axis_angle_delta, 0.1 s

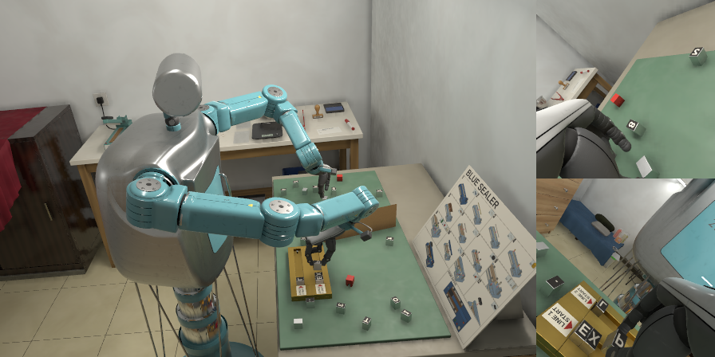R 418 -54 71, -14 -2 -99, -98 -15 14, 8, tips 15 31 124, 16 62 125, 7 45 63. L 425 356 61, 0 0 -100, -26 -97 0, 23, tips 15 -21 124, 15 -73 125, 7 -44 74. Base. Camera 498 -1062 912, -17 86 -48, 99 14 -10

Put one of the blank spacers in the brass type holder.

right position: 0.0 0.0 0.0; rotation: -0.22 0.03 -0.98 0.2; gripper: 0.0; thumb: 0.2 1.8 -0.6; index: 0.3 -1.8 -0.6; middle: 0.0 0.0 0.0
left position: 0.1 0.2 -0.3; rotation: 0.28 -0.39 0.88 0.2; gripper: 2.3; thumb: 0.0 0.0 0.0; middle: 0.0 0.0 0.0
base: 0.0 0.0 0.0
